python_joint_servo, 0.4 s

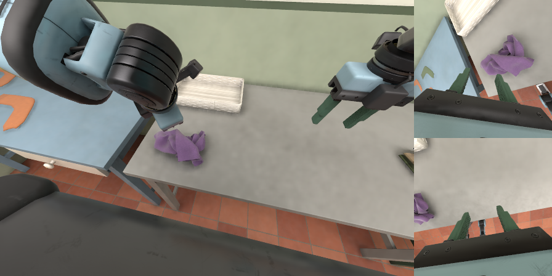R joints 129 47 -78 108 99 -104 62, 486 -227 249, 9 0 -100, 0 -100 0, 60. L joints 144 37 -99 132 79 -102 44, 450 184 227, 51 30 -81, -57 -58 -58, 57. Torso joints 383. Base. Head 12 52. Camera 196 16 479, 60 13 -79, 21 -98 0
right.servo_j([2.251, 0.824, -1.361, 1.887, 1.720, -1.815, 1.084])
right.gripper.move(0.060)
left.servo_j([2.508, 0.640, -1.727, 2.301, 1.377, -1.772, 0.766])
left.gripper.move(0.057)
torso.move(0.383)
base.move(0.000, 0.000, 0.000)
head.move(0.208, 0.908)

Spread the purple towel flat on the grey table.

right.servo_j([2.250, 0.826, -1.361, 1.888, 1.720, -1.814, 1.083])
left.servo_j([2.519, 0.522, -1.827, 2.388, 1.261, -1.756, 0.796])
head.move(0.206, 0.908)
